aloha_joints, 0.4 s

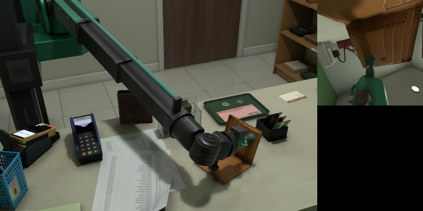R joints 76 82 296 293 73 -93 81, 479 -967 86, 91 32 -28, -33 94 0, 0. Torso joints 581. Camera -2 -1644 696, 25 81 -53, 95 -31 -3
[1.328, 1.439, 0.296, 0.293, 1.280, -1.626, 1.415, 0.00, 0.581]

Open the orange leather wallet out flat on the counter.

[1.321, 1.447, 0.295, 0.292, 1.229, -1.615, 1.426, 0.00, 0.581]
